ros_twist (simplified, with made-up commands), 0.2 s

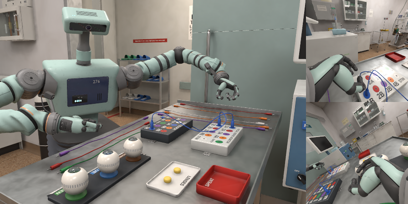R 492 -83 970, -21 95 -21, 98 21 -5, 10, tips 15 23 91, 15 55 91, 5 37 62. L 553 420 996, 27 -64 -72, -93 -36 -3, 11, tips 15 -23 90, 15 -56 92, 5 -37 63. Base. Camera 1185 -323 1194, -83 52 -21, 54 84 0

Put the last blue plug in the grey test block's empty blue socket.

right_twist: {linear: {x: 0.000, y: 0.000, z: 0.000}, angular: {x: 0.00, y: 0.00, z: 0.00}}
right_gripper: {position: 0.011}
right_thumb: {thumb_x: 0.000, thumb_y: 0.000, thumb_z: 0.000}
right_index: {index_x: 0.000, index_y: 0.000, index_z: 0.000}
right_middle: {middle_x: 0.000, middle_y: 0.000, middle_z: 0.000}
left_twist: {linear: {x: 0.000, y: 0.000, z: 0.000}, angular: {x: 0.00, y: 0.00, z: 0.00}}
left_gripper: {position: 0.011}
left_thumb: {thumb_x: 0.000, thumb_y: 0.000, thumb_z: 0.000}
left_index: {index_x: 0.000, index_y: 0.000, index_z: 0.000}
left_middle: {middle_x: 0.000, middle_y: 0.000, middle_z: 0.000}
cmd_vel: {linear: {x: 0.007, y: -0.247}, angular: {z: 0.27}}
